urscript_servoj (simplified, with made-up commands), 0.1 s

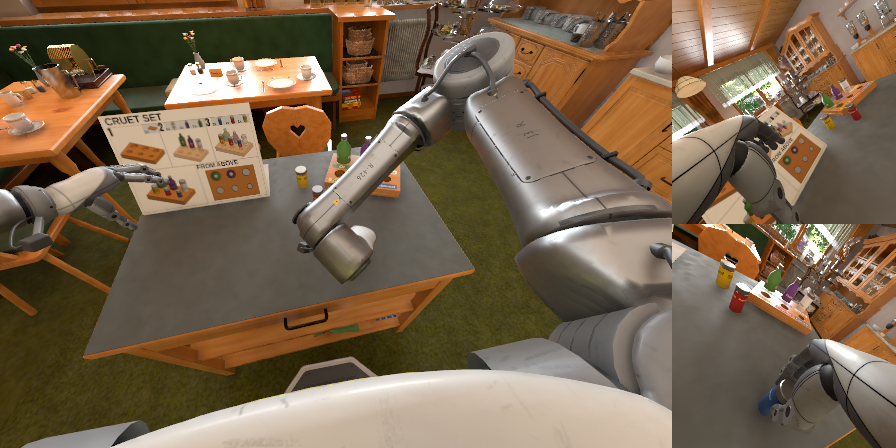R joints 95 31 -105 130 -121 97 -24, 417 -107 860, 3 -2 -100, 83 -56 3, 24, tips 15 31 134, 25 71 135, 7 71 135, -11 66 132. L joints 5 92 -18 111 -58 18 141, 555 361 1004, 35 -24 -90, -75 51 -43, 104, tips 9 10 133, 25 -113 134, 6 -113 135, -11 -113 131. Torso joints 691. Base. Camera 129 -10 1383, 61 -10 -79, -17 -99 0
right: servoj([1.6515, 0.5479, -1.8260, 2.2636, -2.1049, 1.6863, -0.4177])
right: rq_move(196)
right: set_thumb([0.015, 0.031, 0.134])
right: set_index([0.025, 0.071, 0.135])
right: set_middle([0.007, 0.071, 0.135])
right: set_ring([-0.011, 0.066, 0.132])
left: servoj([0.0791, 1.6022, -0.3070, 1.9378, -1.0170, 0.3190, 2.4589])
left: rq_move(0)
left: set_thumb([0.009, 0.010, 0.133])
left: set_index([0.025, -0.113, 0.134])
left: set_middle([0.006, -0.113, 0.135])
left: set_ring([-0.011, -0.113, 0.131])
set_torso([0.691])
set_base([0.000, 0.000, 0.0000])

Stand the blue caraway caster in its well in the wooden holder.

right: servoj([1.6544, 0.5510, -1.8245, 2.2637, -2.1024, 1.6850, -0.4211])
right: rq_move(232)
right: set_thumb([0.016, 0.041, 0.132])
right: set_index([0.024, 0.064, 0.133])
right: set_middle([0.007, 0.067, 0.134])
left: set_thumb([0.009, 0.011, 0.133])
left: set_index([0.025, -0.114, 0.134])
left: set_ring([-0.011, -0.114, 0.131])
set_base([0.000, 0.000, -0.0001])
